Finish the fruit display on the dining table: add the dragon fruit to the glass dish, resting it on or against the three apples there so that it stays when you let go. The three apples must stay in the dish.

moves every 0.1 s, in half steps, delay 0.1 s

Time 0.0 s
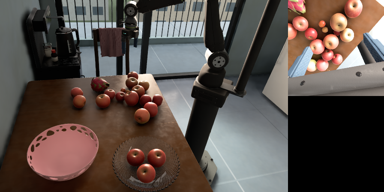C536 R492638557500600500552500585110

hold
R490506495500498500500
R477516488500494500500
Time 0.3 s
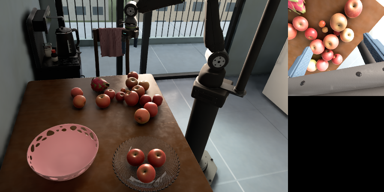C536 R492639557500600500552500585110

R459530479500488500500
R446540472500484500500
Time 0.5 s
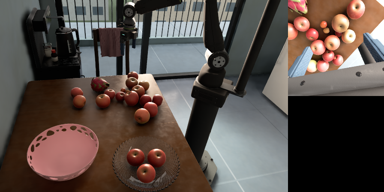C536 R489641555500600500550500587110

R434550465500480500500
R428554464500480500500
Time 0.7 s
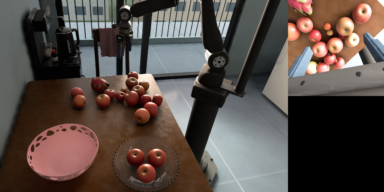C536 R483645552500600500544500590110

R423560464500480500500
R421562464500480502500
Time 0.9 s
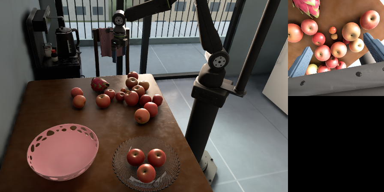C536 R475651548501600500537500593110

R426562468500482502500
R428562472500482502500
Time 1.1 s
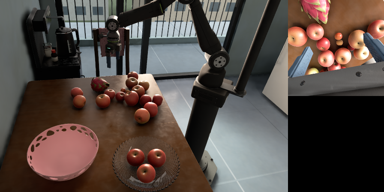C536 R467657545500600500530500595110

R435560479500480500500
R447556486500480500500
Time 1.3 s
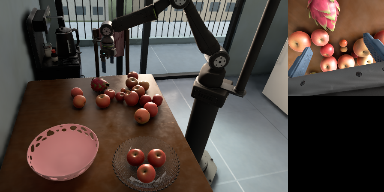C536 R459664542500600500524500597110

R458546493500484502500
R468540498500486502500
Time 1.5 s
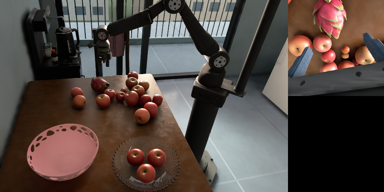C536 R454669541501600500517499598110

R482524501
R492512501
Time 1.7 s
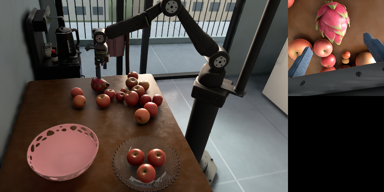C536 R451673541500600500513500599110

hold
R500500500
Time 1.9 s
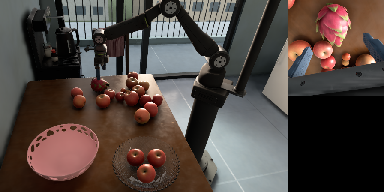C536 R451674541500600500513500599110

hold
R496508500
R490524501
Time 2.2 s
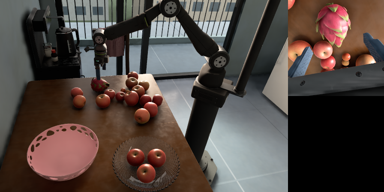C536 R451674541500600500513500599110

R484542501
R482552503
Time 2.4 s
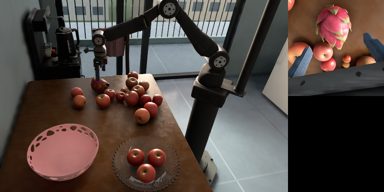C536 R450677541500600500513500599110

R482558503
R486560503
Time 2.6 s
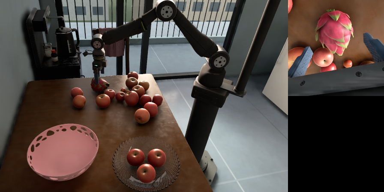C536 R448683541500600500513500599110

R490556501
R496552500
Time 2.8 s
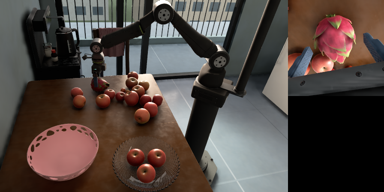C536 R446689541500600500513500599110

R500542500
R500530500
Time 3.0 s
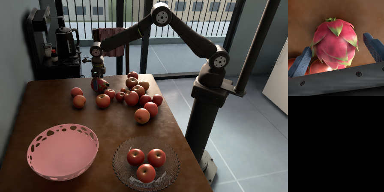C536 R446694541500600500513500599110

R500518500
hold
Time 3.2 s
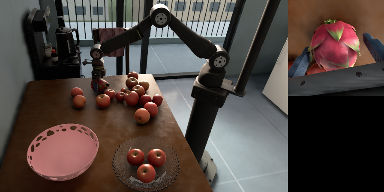C536 R446697541500600500513500599110

hold
R500500500500498500497
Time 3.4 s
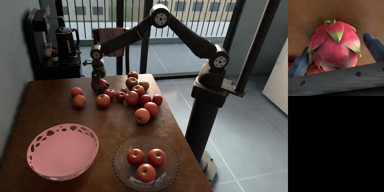C536 R446697541500600500513500599110

hold
hold
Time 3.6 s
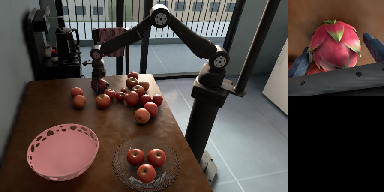C536 R446697541500600500512500599110

hold
hold
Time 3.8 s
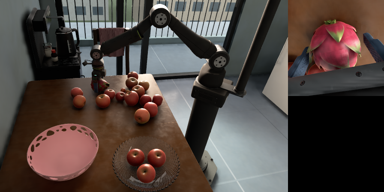C536 R446697541500600500512500599107

R500500500500500500497
hold
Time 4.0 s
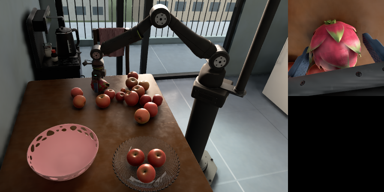C536 R446697541500600500512500599104

R500500500500500500497
hold
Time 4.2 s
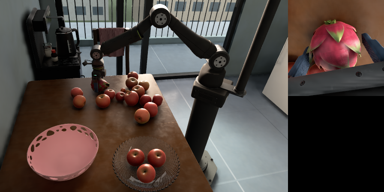C536 R446697541500600500512500599101

R500500500500500500497
hold
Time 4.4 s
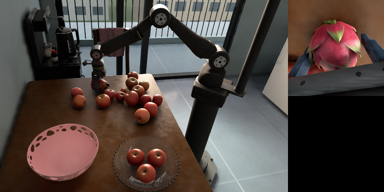C536 R446697541500600500512500599098

R500500500500500500497
hold
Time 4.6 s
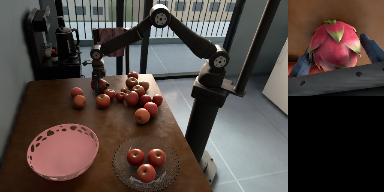C536 R446697541500600500512500599095

R500500500500500500497
hold
